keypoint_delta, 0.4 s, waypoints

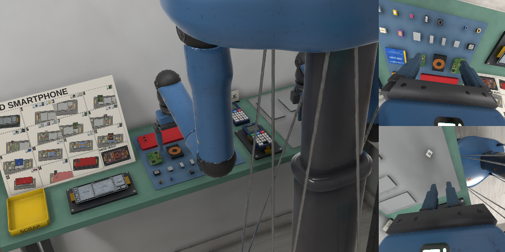R 301 940 1337, -1 100 -1, 15 -1 -99, 23. L -129 923 1244, 0 100 0, -94 0 -34, 94. Base. Camera 1006, -5 57 82, 100 9 0

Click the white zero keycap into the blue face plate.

R559514522477500489526500513 L500500500 B500500500
